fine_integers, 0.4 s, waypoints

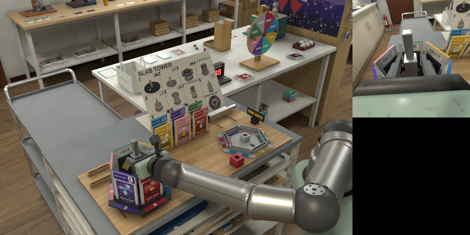R 661 49 1045, 68 -66 -33, -69 -72 0, 44. Base. Camera 389 890 1741, 14 -84 -53, -99 -15 -2
66143,4939,104493,20919,-8446,14879,4415,0,0,0

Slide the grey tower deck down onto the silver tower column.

65759,5379,104597,20901,-8411,14881,4415,5,5,2
